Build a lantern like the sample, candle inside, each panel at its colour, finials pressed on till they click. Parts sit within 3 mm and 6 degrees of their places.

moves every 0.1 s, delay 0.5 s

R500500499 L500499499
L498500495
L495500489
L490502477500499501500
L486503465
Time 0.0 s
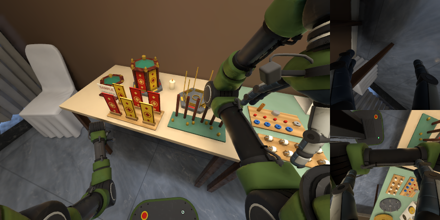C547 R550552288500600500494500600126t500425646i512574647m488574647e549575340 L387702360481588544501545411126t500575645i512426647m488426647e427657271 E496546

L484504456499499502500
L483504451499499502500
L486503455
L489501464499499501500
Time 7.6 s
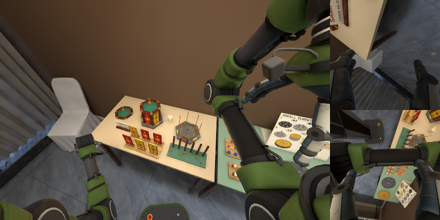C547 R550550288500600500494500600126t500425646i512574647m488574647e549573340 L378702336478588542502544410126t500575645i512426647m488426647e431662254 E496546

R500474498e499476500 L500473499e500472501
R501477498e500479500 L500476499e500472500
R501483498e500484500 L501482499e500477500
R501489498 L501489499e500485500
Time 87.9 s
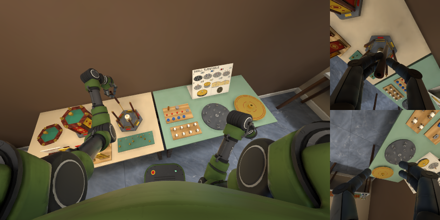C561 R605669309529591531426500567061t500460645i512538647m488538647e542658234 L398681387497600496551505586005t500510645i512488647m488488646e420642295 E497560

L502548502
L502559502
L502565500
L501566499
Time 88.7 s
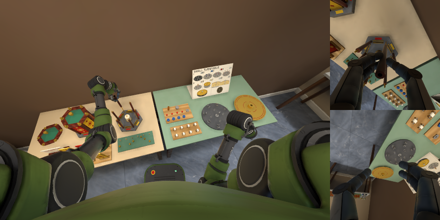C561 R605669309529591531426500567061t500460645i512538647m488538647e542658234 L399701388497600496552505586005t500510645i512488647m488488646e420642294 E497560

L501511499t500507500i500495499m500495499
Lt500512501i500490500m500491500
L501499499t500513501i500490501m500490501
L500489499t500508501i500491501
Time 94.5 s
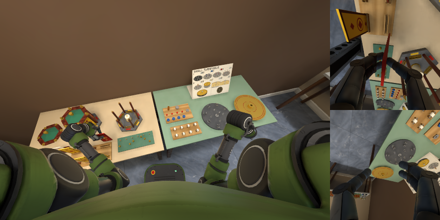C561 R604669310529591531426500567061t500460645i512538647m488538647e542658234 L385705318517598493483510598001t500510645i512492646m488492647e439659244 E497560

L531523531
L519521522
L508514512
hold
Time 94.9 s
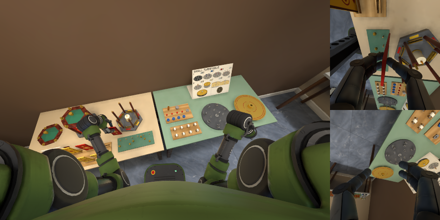C561 R604669310529591531426500567061t500460645i512538647m488538647e542658235 L403707330518598492489510599001t500510645i512492646m488492647e438659244 E497560

hold
hold
hold
hold
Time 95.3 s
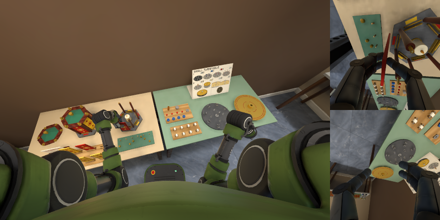C561 R604669309529591531426500567061t500460645i512538647m488538647e542658234 L413715340518598491492510599001t500510645i512492646m488492647e437659247 E497560

L499500504500501501500
L498500509500502501500
L497501514
L497501516500502500500
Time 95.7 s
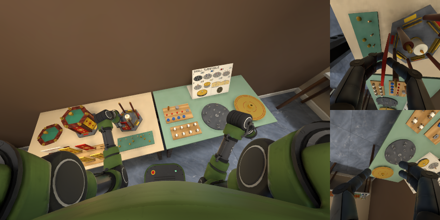C561 R604669309529591531426500567061t500460645i512538647m488538647e542658234 L413715341518598492492510599001t500510645i512492646m488492647e437659248 E497560

L498502516
L499501515
L499504509
L500507504
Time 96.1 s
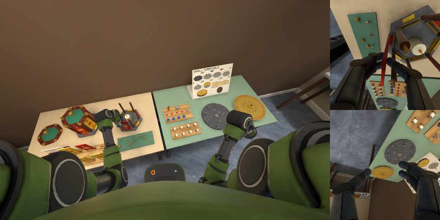C561 R604669309528591531426500567061t500460645i512538647m488538647e542658234 L412715343517598492493510599001t500510645i512492646m488492647e436659250 E497560

L500511500
L500512499
L500512499
L500511499
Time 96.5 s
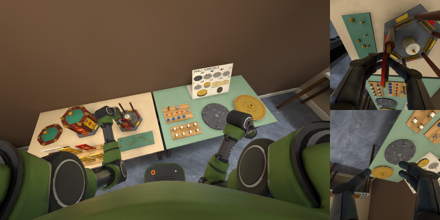C561 R604669309529591531426500567061t500460645i512538647m488538647e542658234 L412716348517598491494510599001t500510645i512492646m488492647e434658255 E497560

L500508499
hold
hold
hold
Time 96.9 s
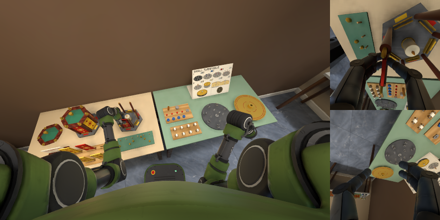C561 R604669309529591531426500567061t500460645i512538647m488538647e542658234 L412720349517598491494510599001t500510645i512492646m488492647e434658256 E497560

L501501499t500495498i500504499m500505498
Lt500499500i500501500m500501500
L500502499t500502500i500498500m500498500
L500500499t500503500i500497500m500497500
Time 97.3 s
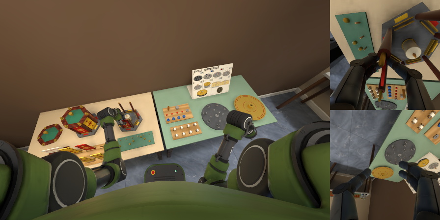C561 R604669309529591531426500567061t500460645i512538647m488538647e542658234 L412722349517598491494510599001t500510645i512492646m488492647e434658256 E497560

L500492499t500504500i500496500m500496500
L500479499i500497500m500497500
L500463499t500501500i500497500m500496500
L499451496t500503500i500496500m500495500
L492448485500499499500t500506500i500493500m500493500
L484453471500497497500
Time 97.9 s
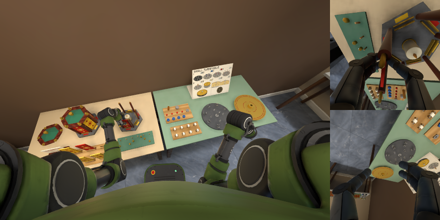C561 R604669309529591531426500567061t500460645i512538647m488538647e542658234 L412721349517598491494510599009t500514645i512488647m488489647e434658256 E497560

L475464456500496496500
L469473448500496495500
L467480443499496495500i500499500
L466484442499496495500
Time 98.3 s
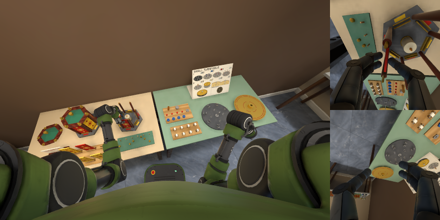C561 R604669309529591531426500567061t500460645i512538647m488538647e542658234 L411709348517598492494509599016t500517645i512485647m488484647e434659255 E497560

L465488442500496495500
L465493441500495495500
L465500441500495495500
L465507441500496496500
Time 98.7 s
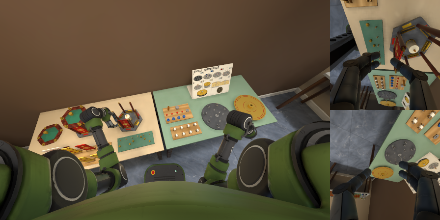C561 R604669309528591531426500567061t500460645i512538647m488538647e542658234 L402698333523597493490509599024t500521645i512481647m488480647e436659247 E497560

L465514442500496496500
L466520444500496496500
L468526446500496496500
L470530451500497497500
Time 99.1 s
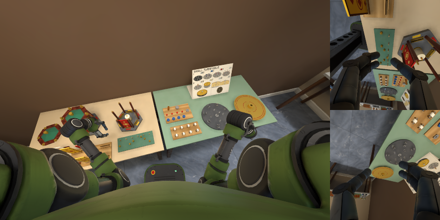C561 R604669310528591531426500567061t500460645i512538647m488538647e542658235 L391695314529596495485510598024t500521645i512480647m488480647e440659243 E497560

L477530462500498498500
L485526475
L493517487500499500500
L497508494
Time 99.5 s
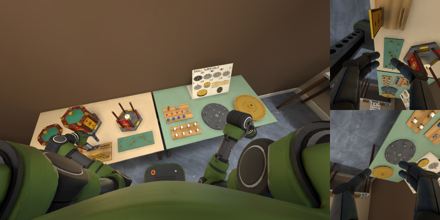C561 R604669310528591531426500567061t500460645i512538647m488538647e542658235 L379701296534594497480510598024t500521645i512480647m488480647e441659243 E497560

hold
hold
hold
L500508500499500500500
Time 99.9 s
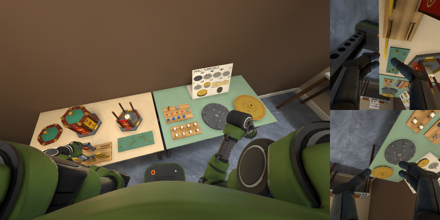C561 R605669310529591531426500567061t500460645i512538647m488538647e543658235 L373710286536593499479510597024t500521645i512480647m488480647e439659244 E497560

L500517500t500496500i500505500m500505500
L500530500t500495500m500506500
L501537499i500505500m500506500
L501536499t500495500i500506500m500506500
L501528499500500501500t500495500i500506500m500506500
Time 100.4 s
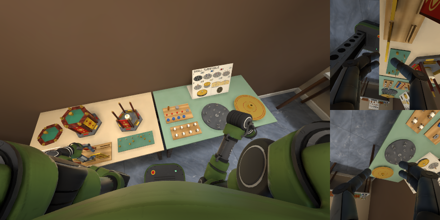C561 R604669310529591531426500567061t500460645i512538647m488538647e542658235 L373710285535593499478510597024t500521645i512480647m488480647e439659244 E497560

L500516499t500495500i500506500m500506500
Lt500495500i500506499m500506499
Lt500495500i500506499m500506499
Lt500498499i500502499m500503499
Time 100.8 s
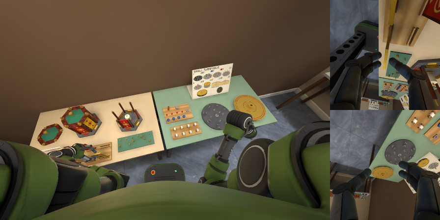C561 R605669310529591531426500567061t500460645i512538647m488538647e543658235 L373720286536593498478511597014t500516645i512485647m488486647e438659244 E497560

Lt500494497i500504498m500506497
Lt500490495i500507497m500509496
Li500507497m500509496
L500498499t500490495i500508497m500509496
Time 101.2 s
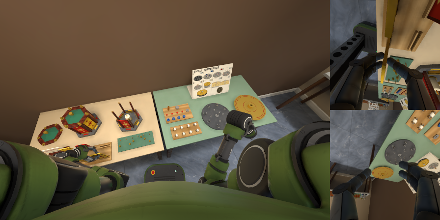C561 R605669310529591531426500567061t500460645i512538647m488538647e543658235 L373726286535594498478511597003t500511646i512492647m488491647e438659244 E497560

L501490499
L501480500
L500466507t500490496
L499456516
L498453531500501500500
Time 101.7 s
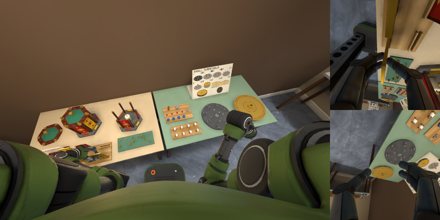C561 R605669310529591531426500567061t500460645i512538647m488538647e543658235 L373726285535594498478511597001t500510645i512492646m488492647e438659244 E497560

L497457545
L497465556500502500500
L496471563
L496477566501502500500
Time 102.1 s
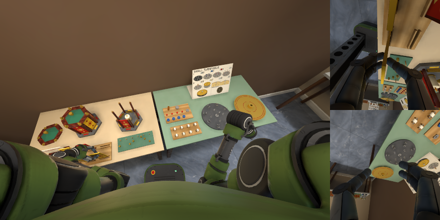C561 R605669310529591531426500567061t500460645i512538647m488538647e543658235 L373717287535594498478511597001t500511645i512492646m488492647e439659244 E497560

L496482568501502500500
L496487568501502500500
L496490569501502500500
L497492569501502500500
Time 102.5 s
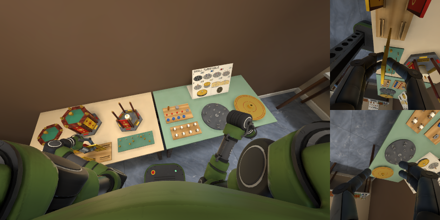C561 R604669310529591531426500567061t500460645i512538647m488538647e542658235 L372705301534594497480511597001t500511645i512492646m488492647e431659248 E497560

L497493569501503501500
L498494569
L499495569501502501500
L502496570502502501500
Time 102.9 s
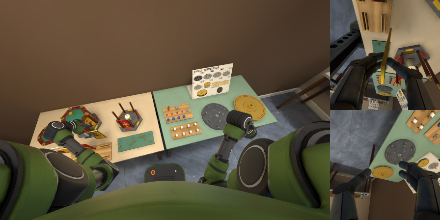C561 R605669310529591531426500567061t500460645i512538647m488538647e543658234 L371700324535594496482511598001t500511645i512492646m488492647e421656258 E497560

L506497569502502501500
L511499568502502502500
R501500499 L517500567
L524502565
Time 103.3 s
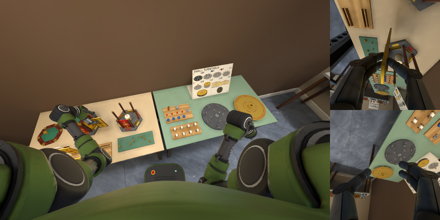C561 R605669309529591531426500567061t500460645i512538647m488538647e543658234 L370698347534594495485511598001t500511645i512492646m488492647e412650272 E497560

L530502562501501501500
L538504556501502500500
L546507548
L554512537501502500500
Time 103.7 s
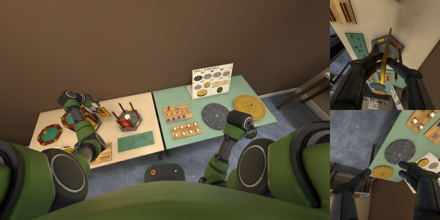C561 R605669309529591531426500567061t500460645i512538647m488538647e543658234 L372698370533594495488510599001t500511645i512492646m488492647e407641288 E497560

L559518526500501499500
L558527512500502499500
L552534501
L538535492500501499500
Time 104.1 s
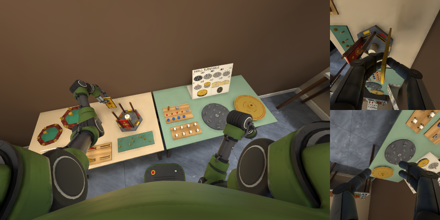C561 R605669309529591531426500567061t500460645i512538647m488538647e543658234 L382699390533594494489510599001t500511645i512492646m488492647e407631302 E497560

L523529489
L510518491
hold
L501502498
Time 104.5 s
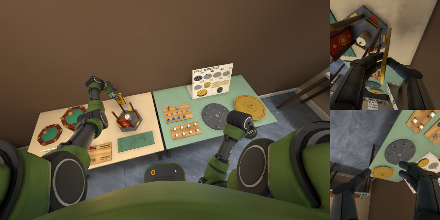C561 R605669309529591531426500567061t500460645i512538647m488538647e542658234 L401706399534594493492510599001t500511645i512492646m488492647e415630307 E497560

hold
hold
hold
L501498494499502500500
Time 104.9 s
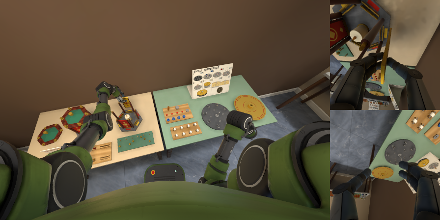C561 R604669309529591531426500567061t500460645i512538647m488538647e542658234 L408715396534594493492511599001t500511645i512492646m488492647e417632305 E497560

L501498489499504501500
L501499484499504501500
L502500481499503501500
L502501481
L502501483
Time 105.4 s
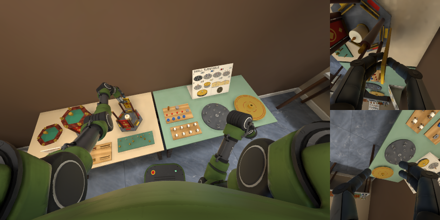C561 R604669309529591531426500567061t500460645i512538647m488538647e542658234 L408716396534594493492511599001t500511645i512492646m488492647e417632305 E497560

L501504488
L501507494
L500511497
L500512499
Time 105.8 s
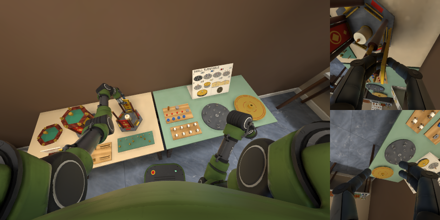C561 R605669309529591531426500567061t500460645i512538647m488538647e542658234 L409716391533594490496512599001t500511645i512492646m488492647e419637300 E497560

L500512499
L500511499
hold
hold
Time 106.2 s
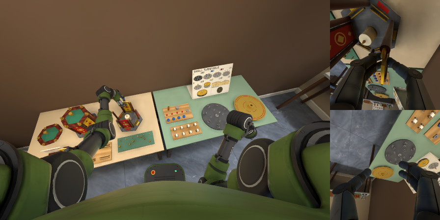C561 R604669309529591531426500567061t500460645i512538647m488538647e542658234 L409717388533594490496512599001t500511645i512492646m488492647e419639298 E497560

hold
hold
L501501498t500495498i500504498m500504498
L501501499t500501500i500501500m500501500
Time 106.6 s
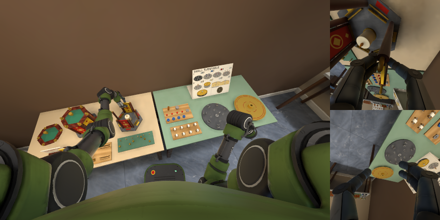C561 R605669309529591531426500567061t500460645i512538647m488538647e542658234 L409722388533594490496512599001t500511645i512492646m488492647e419638300 E497560

L501501499t500502500i500498500m500498500
L501499499t500503500i500497500m500497500
L500491499t500503500i500496500m500496500
L500479499
L500462498t500501500i500496500m500496500
L499450496t500503500i500495500m500495500
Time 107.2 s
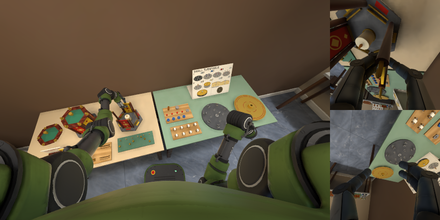C561 R605669309529591531426500567061t500460645i512538647m488538647e542658234 L409722388533594490496512599004t500512645i512491647m488491647e418637300 E497560

L491447485500500501500t500506500i500492500m500492500
L481451472500499503500i500494500m500494500
L471460459499498504500
L465469451499498504500
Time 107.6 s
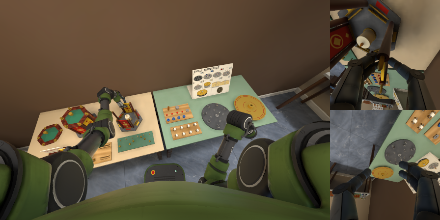C561 R605669309529591531426500567061t500460645i512538647m488538647e542658234 L409717388533594490496512599011t500515645i512488647m488488647e419639297 E497560

L461476447499498505500
L460481445499498505500
L459485445499498506500
L459488444499498506500
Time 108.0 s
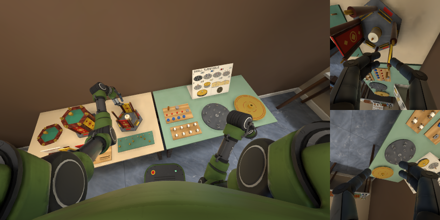C561 R604669309529591531426500567061t500460645i512538647m488538647e542658234 L404701381530595491495511599023t500521645i512481647m488481647e420645289 E497560

L459493444499498506500
L459497444499498506500
L460500444499497506500
L460501444499497506500
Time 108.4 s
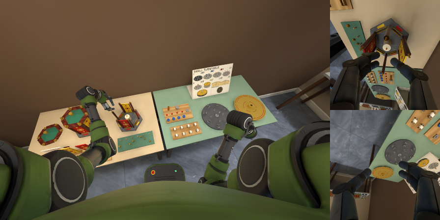C561 R605669309529591531426500567061t500460645i512538647m488538647e543658234 L391694365525596492491511599024t500521645i512480647m488480647e420651277 E497560

L460503444499497507500
L460506444498498507500
L460511445498498507500
L460514446499498506500
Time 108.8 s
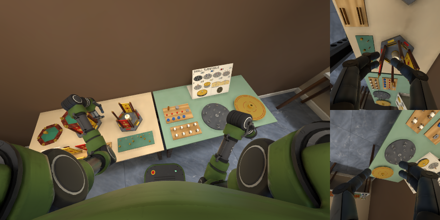C561 R605669309529591531426500567061t500460645i512538647m488538647e543658234 L377692347519598492488511599024t500521645i512480647m488480647e420654267 E497560

L461519446499497506500
L462521447499497506500
L464525449499498506500
L466527453499498505500
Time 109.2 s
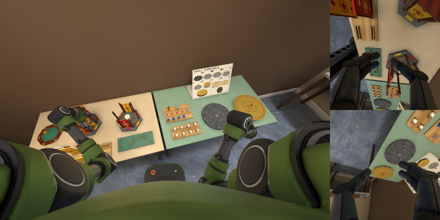C561 R605669309529591531426500567061t500460645i512538647m488538647e543658234 L363694329512599491484510598024t500521645i512480647m488480647e421656260 E497560

L473526463499499504500
L482523474499499503500
L491515486
hold
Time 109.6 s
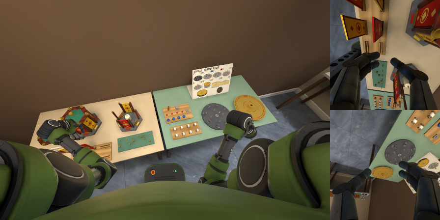C561 R605669310529591531426500567061t500460645i512538647m488538647e543658234 L350701312506599491481510598024t500521645i512480647m488480647e422657254 E497560

hold
hold
hold
L502507500
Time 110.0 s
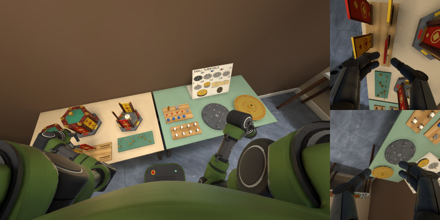C561 R605669310529591531426500567061t500460645i512538647m488538647e543658235 L342710302502599490479510597024t500521645i512480647m488480647e422657252 E497560

L502517500500499500500t500497500i500504500m500505500
L502530500t500496500i500505500
L501537499t500496500i500505500m500505500
L501535499t500496500i500505500m500506500
L500528499t500496500i500505500m500506500
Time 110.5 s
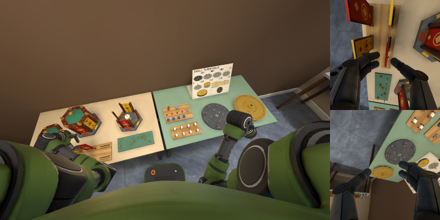C561 R605669310529591531426500567061t500460645i512538647m488538647e543658235 L342710301502599490479510597024t500521645i512480647m488480647e422657252 E497560

L500516499t500496501i500505500m500506500
Lt500496501i500505500m500506500
Lt500495500i500505500m500506500
Lt500494500i500505500
